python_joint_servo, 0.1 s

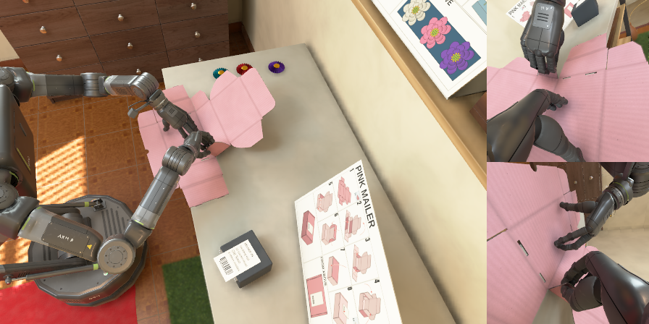R joints 67 35 -48 90 73 -58 -66, 638 -105 856, 64 2 -77, -3 100 0, 0, tips 16 43 122, 20 55 124, 5 56 124, -13 56 122, -28 56 109. L joints 62 19 -46 94 51 -78 1, 562 27 814, 3 -3 -100, -64 77 -4, 96, tips 14 15 121, 21 -104 125, 4 -107 125, -12 -107 122, -28 -105 102. Torso joints 186. Base. Camera 514 -781 1878, 19 49 -85, 94 -35 1
right.servo_j([1.166, 0.611, -0.845, 1.572, 1.271, -1.005, -1.158])
right.gripper.move(0.000)
right.move_thumb(0.016, 0.043, 0.122)
right.move_index(0.020, 0.055, 0.124)
right.move_middle(0.005, 0.056, 0.124)
right.move_ring(-0.013, 0.056, 0.122)
right.move_little(-0.028, 0.056, 0.109)
left.servo_j([1.085, 0.333, -0.801, 1.634, 0.892, -1.357, 0.016])
left.gripper.move(0.096)
left.move_thumb(0.014, 0.015, 0.121)
left.move_index(0.021, -0.104, 0.125)
left.move_middle(0.004, -0.107, 0.125)
left.move_ring(-0.012, -0.107, 0.122)
left.move_little(-0.028, -0.105, 0.102)
torso.move(0.186)
base.move(0.000, 0.000, 0.000)

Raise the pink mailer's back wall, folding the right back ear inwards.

right.servo_j([1.061, 0.672, -0.838, 1.715, 1.133, -0.847, -1.145])
right.move_thumb(0.019, 0.067, 0.109)
right.move_index(0.020, 0.039, 0.117)
right.move_middle(0.004, 0.049, 0.121)
right.move_ring(-0.012, 0.052, 0.120)
right.move_little(-0.028, 0.054, 0.109)
left.servo_j([1.089, 0.321, -0.819, 1.602, 0.892, -1.375, 0.013])
left.move_thumb(0.016, 0.015, 0.121)
left.move_index(0.021, -0.105, 0.124)
left.move_middle(0.003, -0.113, 0.125)
left.move_ring(-0.013, -0.107, 0.122)
